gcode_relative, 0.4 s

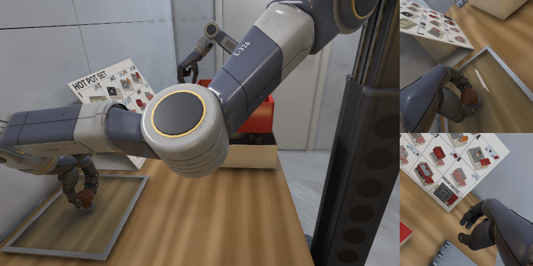R 463 -348 143, 0 0 -100, 96 26 0, 14, tips 15 32 125, 24 61 126, 6 61 125, -10 40 66, -22 39 60. L 560 285 44, 0 0 -100, -9 100 0, 30, tips 15 -22 124, 24 -67 126, 6 -67 125, -10 -42 56, -22 -42 51. Base. Camera 190 653 399, 21 -88 -43, -98 -21 -5

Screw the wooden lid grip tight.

T1 G91 G1 X0.0 Y0.0 Z0.0 A0.0 B0.0 C0.0 S14.6
T2 G91 G1 X0.3 Y0.7 Z0.1 A0.0 B0.0 C0.0 S37.4
T2 M100 (thumb) 1.0 14.1 1.6
T2 M100 (index) 1.0 -9.4 1.3
T2 M100 (middle) 0.1 -9.3 1.5
